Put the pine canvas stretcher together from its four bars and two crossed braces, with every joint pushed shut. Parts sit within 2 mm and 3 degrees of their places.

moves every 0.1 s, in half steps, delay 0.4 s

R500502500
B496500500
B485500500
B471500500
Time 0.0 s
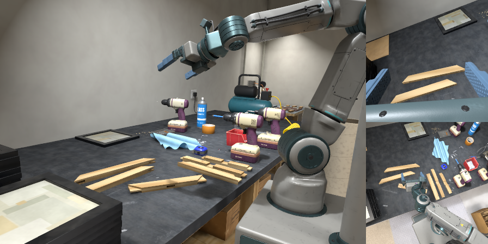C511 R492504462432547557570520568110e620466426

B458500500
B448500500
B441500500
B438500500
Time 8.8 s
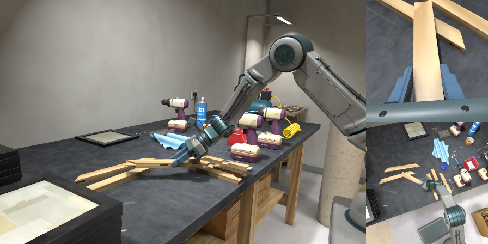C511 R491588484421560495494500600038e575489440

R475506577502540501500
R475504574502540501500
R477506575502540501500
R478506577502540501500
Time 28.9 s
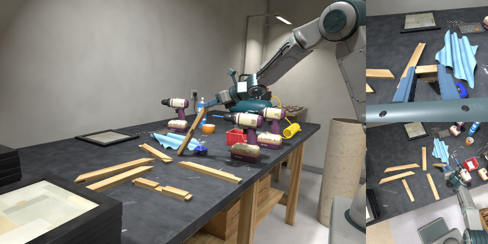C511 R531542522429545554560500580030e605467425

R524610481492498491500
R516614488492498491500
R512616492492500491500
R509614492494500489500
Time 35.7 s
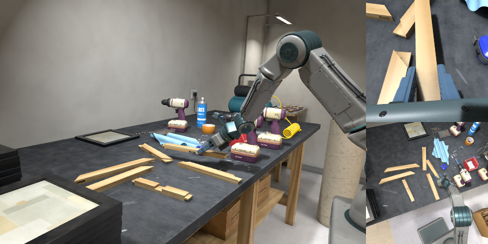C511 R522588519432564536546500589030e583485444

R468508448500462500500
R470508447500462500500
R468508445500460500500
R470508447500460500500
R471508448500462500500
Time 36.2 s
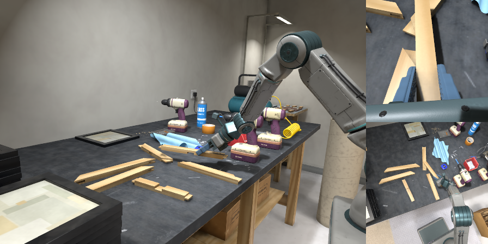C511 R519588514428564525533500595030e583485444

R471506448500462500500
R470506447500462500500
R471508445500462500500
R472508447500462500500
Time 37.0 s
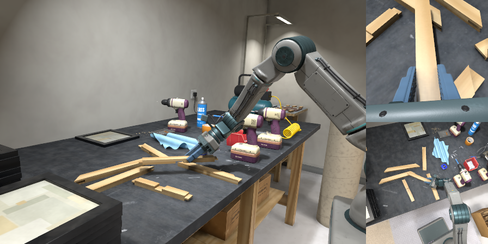C511 R506588491426564482476499597030e579489446

R474508448498462499500
R474506448500462500500
R475508449500462500500
R475508449500464500500
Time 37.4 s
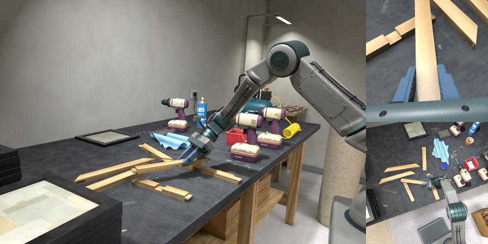C511 R500588479433564462450500586030e575493447

R477510450500464500500
R482518457500468500500
R485524468499476502500
R492520482499486502500
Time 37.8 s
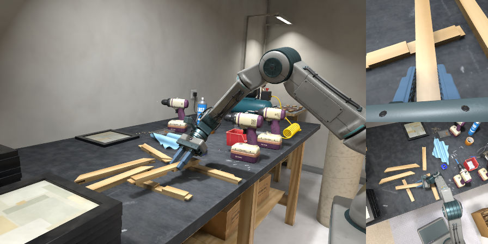C511 R495588468447564445428500569030e570498446

hold
hold
R500508500
R498510499
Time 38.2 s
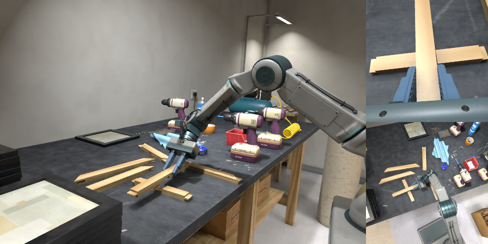C511 R491591460460564435415500552030e565504446

R494520498500502500500
R493530496
R494532498
R497526500
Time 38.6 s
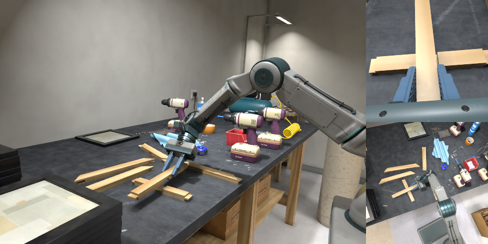C511 R491591460460564434414500551030e565504446

R500522500
R500522500
R500524500
R500528500
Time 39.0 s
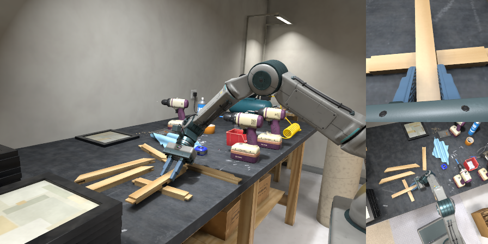C511 R490595459460564435415500552030e564506447

R498530499
R498530499
R498534499
R498536499
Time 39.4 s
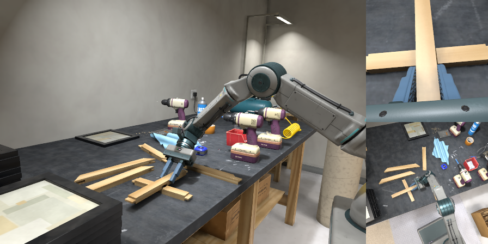C511 R490597460459563434415500552030e563508448

hold
hold
R498520499
R498506499
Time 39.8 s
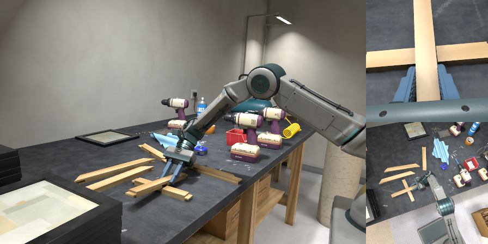C511 R490597460459563434415499552030e563508448

R500492497
R500480497
R500484500
hold
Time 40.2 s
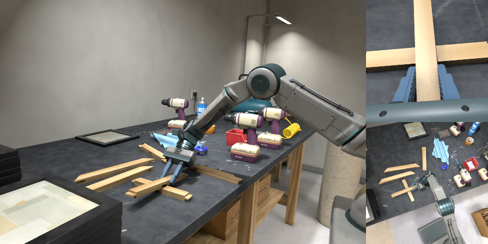C511 R490598460460563434415500552030e563508448

R500508500
hold
hold
R500512503507500495500
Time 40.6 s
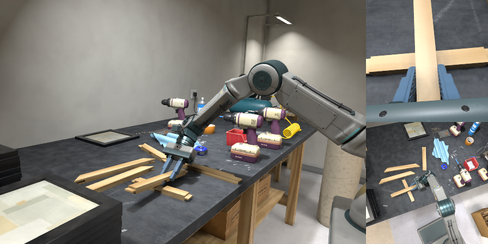C511 R490594459460564435415500552030e564506447

R502516504515500492500
R502514501516500490500
R502514501515500492500
R502512501510500495500
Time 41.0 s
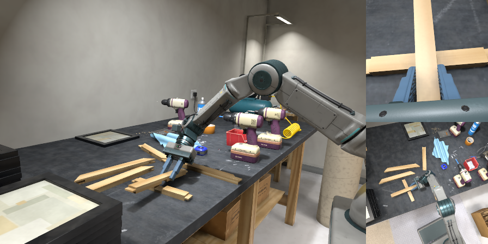C511 R490594460460564435415500552030e564505446

hold
hold
hold
R500512500498498499500
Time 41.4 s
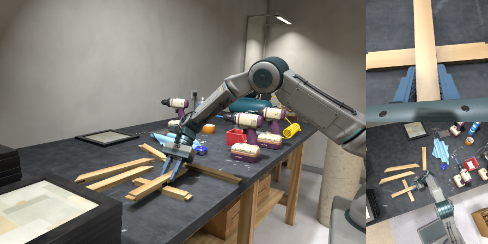C511 R490595460464574443415499552030e563503442

R500518500
R499520502
R499518502
R502518501
R502520501
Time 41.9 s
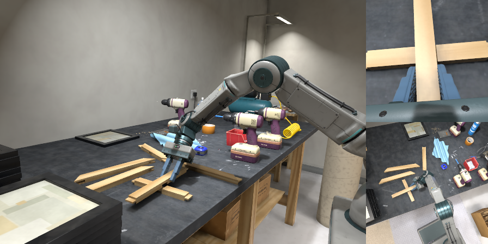C511 R490596460466574443414500551030e562504442

R500520500
R500520500
R500522500501500498500
R500524500
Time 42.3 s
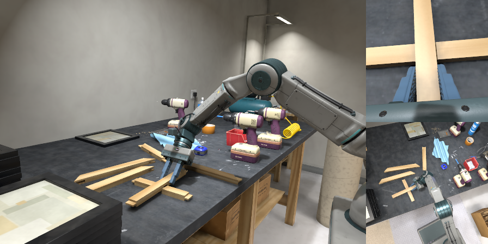C511 R490599460466574442414500551030e562506443

hold
hold
R500512500
R500504500
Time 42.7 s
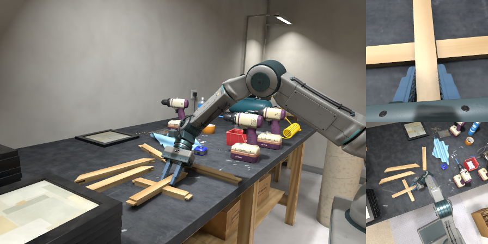C511 R490600460466574442414501551030e561507443

R500500500507500498500
R499498502510500495500
hold
hold
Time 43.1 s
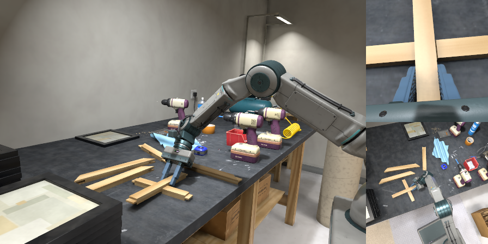C511 R490600460466574442414501551030e561506443

hold
hold
R498508499
hold
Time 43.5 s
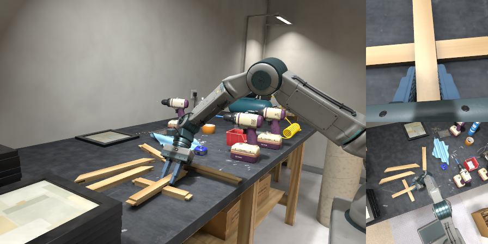C511 R490599460468578446414500551030e561505440

R499512502
R499516502
R500520500
R500520500
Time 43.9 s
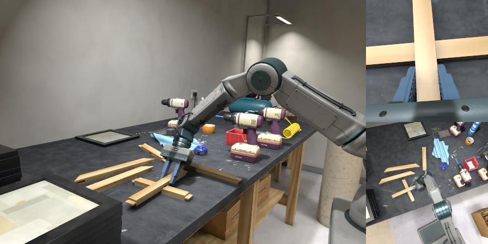C511 R490599460468578446414500551030e561505441

R502518501
R500516500
hold
hold
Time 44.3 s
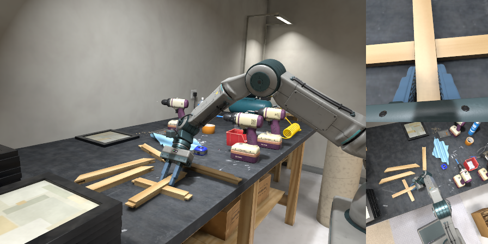C511 R490601461468578446414500551030e560506441

R501516498501500498515
hold
hold
hold
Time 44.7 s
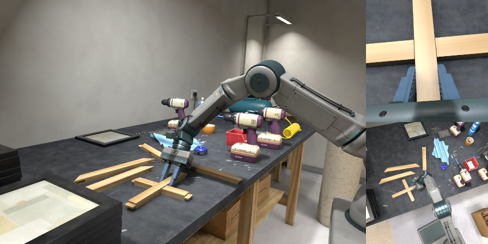C511 R489601461468577445414501551030e560507441

R503500497
R500476494500500500500
R483454483497502503500
R462450461492504506500
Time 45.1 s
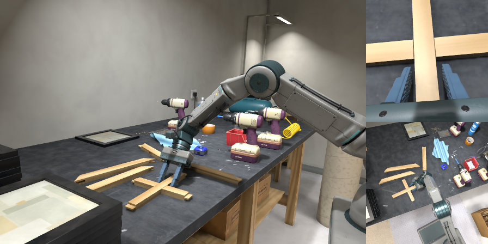C511 R489601461468578446414501551044e560507441

R444458443491506508505
R436470433489508509500
R433474433488508511497
R436478436488508508500
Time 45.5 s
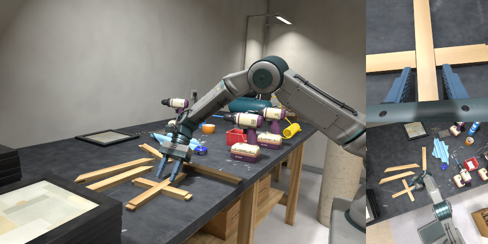C511 R486592457466576444415500553045e562503439

R443484444489508506500
R454488452491506508500
R470492468493504505500
R486500488
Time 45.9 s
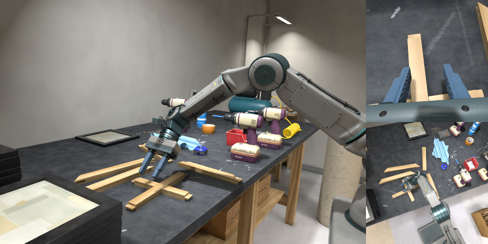C511 R472585443458569440418500557047e560502434

R497506497499502502500
hold
hold
B504500500
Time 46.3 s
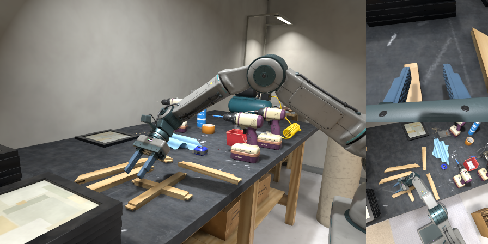C511 R465582436454565439420500560047e558503431

B516500500
B532500500
B545500500
B553500500
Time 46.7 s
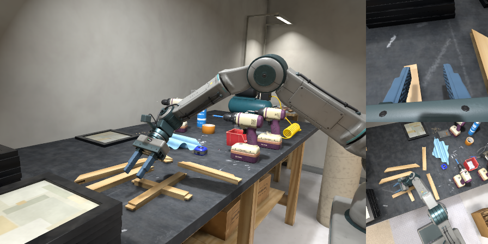C511 R465581436453564439420500560047e558502432

B555500500
B550500500
B539500499
B524500499
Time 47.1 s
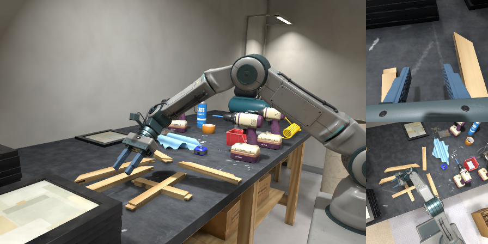C511 R450582445454564439420500561047e543502441

hold
hold
hold
hold
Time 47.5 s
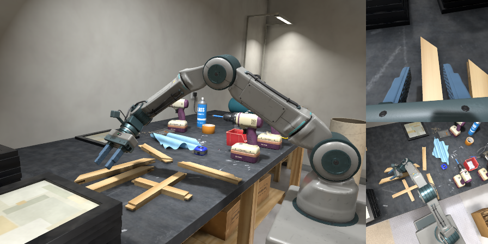C511 R435582454454564439420500561047e529502450

R499510502
hold
hold
hold
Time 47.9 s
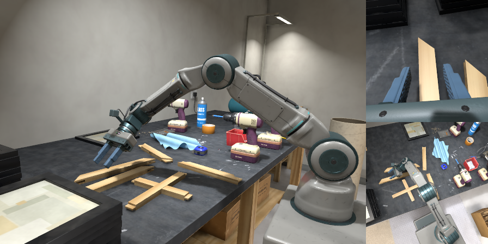C511 R435582454454564439420500561047e529502450

R514512520500500500503
R531522540
R544532559
R547540562
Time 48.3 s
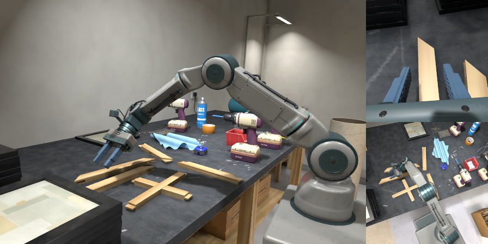C511 R435582454453564439420500561047e529502450

R543548557
R536552547501500498500
R522554530
R509554514
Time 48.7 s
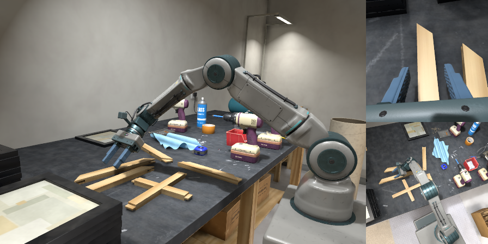C511 R443586465453564439421500561050e531503456

R502548504
R500538500
R500524500
R500514500
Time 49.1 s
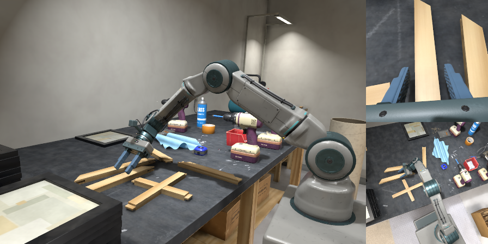C511 R448596472454564439421500561050e531507461

hold
R500508500500500500460
R500508500500500500460
R500508500500500500461
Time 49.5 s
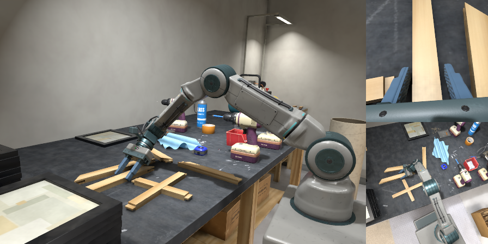C511 R448600472454564439421500561050e529510462

hold
hold
hold
R500484500
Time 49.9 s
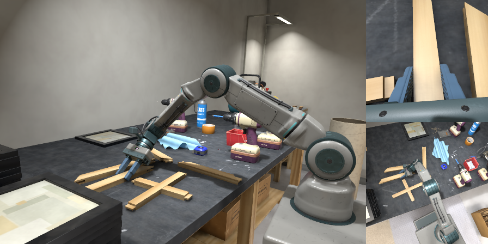C511 R448600472454564439421500561038e529510462

R504460498
R525448490
R546454481
R558472479500498500500
R558492479
R536506486
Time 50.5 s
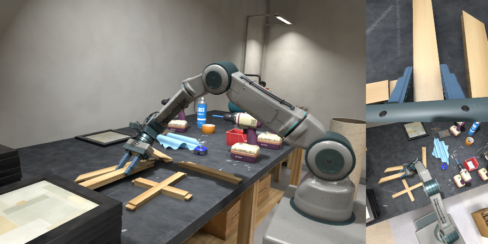C511 R450592471454565439421500561038e532504459

hold
hold
R500508500
R507506498
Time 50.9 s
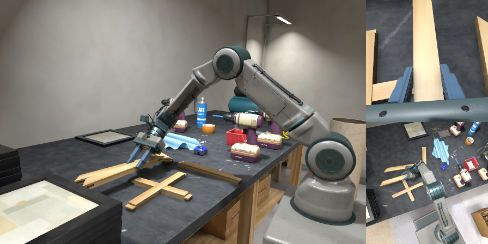C511 R461587467454565439420500560038e539494456

R535508488499498502500
R568508474
R590508464
R597508462498496499500
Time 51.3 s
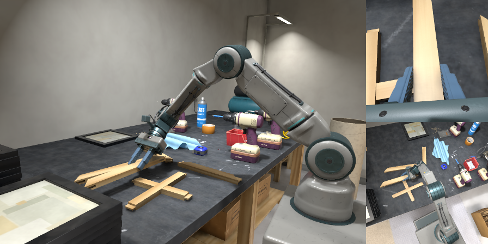C511 R461588466454565439420500560038e539494456

R598510461
R600510462500496500500
R601508461500496500500
R601508458498494499500
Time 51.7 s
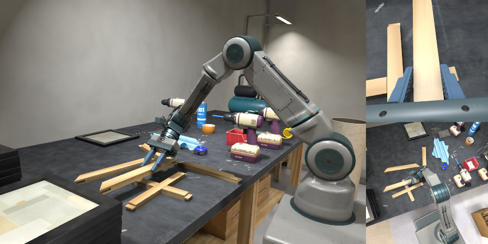C511 R478588460455564438419500559038e547485454

R599510459500494497500
R598512458501494498500e536474481
R589522459500492500500
R575534462498492499500
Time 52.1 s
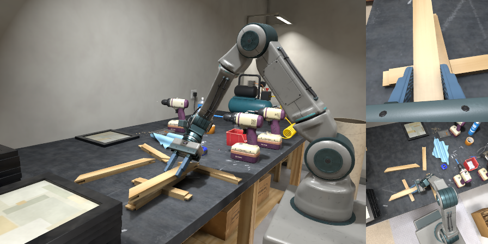C511 R499588451456564437418500557038e557477451

R545548479498494499500
R518558492
R503556497
R500544500
